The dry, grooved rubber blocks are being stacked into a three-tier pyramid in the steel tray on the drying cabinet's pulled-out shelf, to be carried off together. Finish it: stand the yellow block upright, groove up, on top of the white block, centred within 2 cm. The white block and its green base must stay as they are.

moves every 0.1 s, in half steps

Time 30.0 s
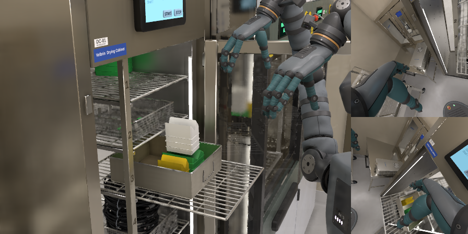C517 R545548520500600500405500470096t515488623i521606624m504606625r487607622l472604602e594557541 L558559457500600499595501530096t515512623i521394624m504394625r487393622l472396602e603550414

R504500498 L504500498
R500504500
R492510504500502503500
R482522511501508506500
R471536516500514507500
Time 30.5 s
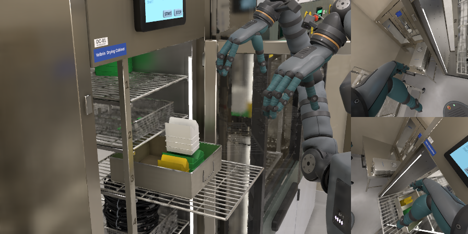C517 R542552521498600500404498474096t515488623i521606624m504606625r487607622l472604602e595559543 L558559457500600499595500530096t515512623i521394624m504394625r487393622l472396602e603550414

R462548521500520510500
R454554525502524514500
R452556527502528517500
R455556523502530517500
R459554521502530517500
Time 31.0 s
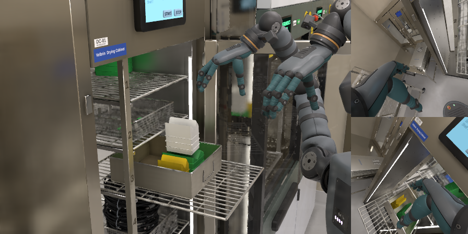C517 R528567529485599504401485499096t515488623i521606624m504606625r487607622l472604602e596569555 L558559457500600499595500530096t515512623i521394624m504394625r487393622l472396602e603550414

R459552521502530517500
R459552521501530518500
R459552521501530518500
R458554523502530517500
R455558523502530517500
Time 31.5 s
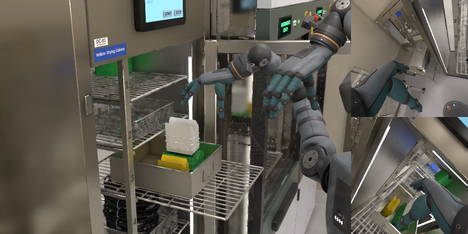C517 R514582536471595511409469526096t515488623i521606624m504606625r487607622l472604602e596577561 L558559457500600499595500530096t515512623i521394624m504394625r487393622l472396602e603550414

R452564524502530517500
R448570526504528515500
R445572526502520511500
R447572527500512507500
R456568525
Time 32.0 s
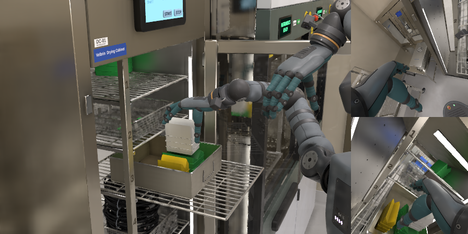C517 R498602543464592518419460542096t515488623i521606624m504606625r487607622l472604602e589583564 L557559457500600499595500530096t515512623i521394624m504394625r487393622l472396602e603550414

R464560521e480526510
R474550515502500501500
R483542510
R489532504
R496522502
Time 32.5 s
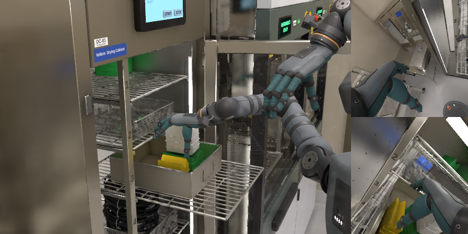C517 R492615547464591519419459542096t515488623i521606624m504606625r487607622l472604602e585589566 L558559457500600499595500530096t515512623i521394624m504394625r487393622l472396602e603550414

R501512498
hold
hold
R503498500
hold
hold
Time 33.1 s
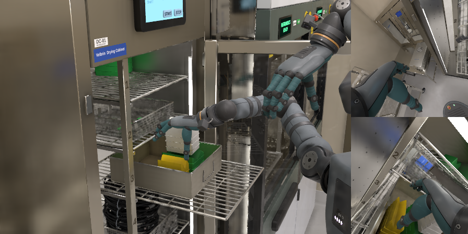C517 R492616547464591519419459542096t515488623i521606624m504606625r487607622l472604602e585590566 L558559457500600499595500530096t515512623i521394624m504394625r487393622l472396602e603550414

R503502500
R503506500500502500500
R501510498500504500500
R501510498500504500500
R503508500500504500500
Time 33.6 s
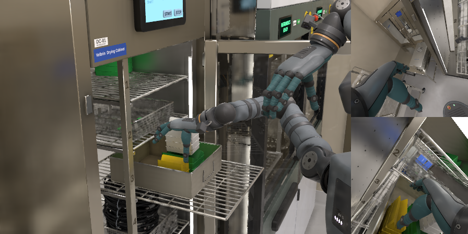C517 R491618547464591520420459544096t515488623i521606624m504606625r487607622l472604602e584590566 L558559457500600499595500530096t515512623i521394624m504394625r487393622l472396602e603550414

R503508500500504500500
R503510500500504500500
R503510500502504501500
R504510498502504501500
R502510497500504500500
